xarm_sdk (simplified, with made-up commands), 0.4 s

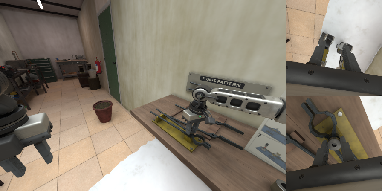R 381 -387 892, 0 0 -100, 7 100 0, 27. L 358 170 1003, 0 0 -100, 26 -97 0, 40. Base. Camera 126 -32 1257, 85 -32 -42, -35 -94 0
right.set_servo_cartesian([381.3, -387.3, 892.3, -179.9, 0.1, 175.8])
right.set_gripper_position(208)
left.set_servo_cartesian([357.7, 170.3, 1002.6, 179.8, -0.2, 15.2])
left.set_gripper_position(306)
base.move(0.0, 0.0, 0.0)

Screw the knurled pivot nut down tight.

right.set_servo_cartesian([381.3, -387.4, 891.4, -179.9, 0.1, 124.3])
right.set_gripper_position(0)
left.set_servo_cartesian([357.8, 170.2, 1002.6, 179.8, -0.2, 15.2])
base.move(-0.2, 0.1, 0.0)
